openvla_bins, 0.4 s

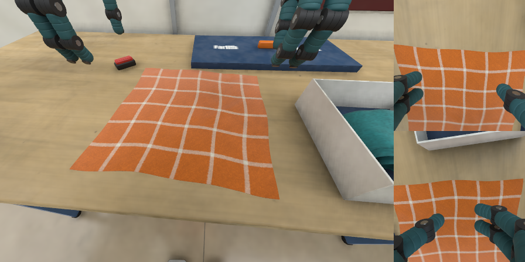R 124 -120 200, 0 63 78, -16 77 -62, 37, tips 0 -27 145, 12 27 147, -12 26 147. L -154 -150 224, 0 62 79, 17 -77 61, 92, tips 0 55 145, 12 -54 147, -12 -54 146. Base. Head 5 52. Camera 231, 0 -62 -78

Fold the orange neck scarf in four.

128 138 141 128 128 128 75 128 128 128 128 128 128 128 128 128 128 138 141 128 128 128 131 128 117 128 128 139 128 128 140 128 128 128 128 128 128
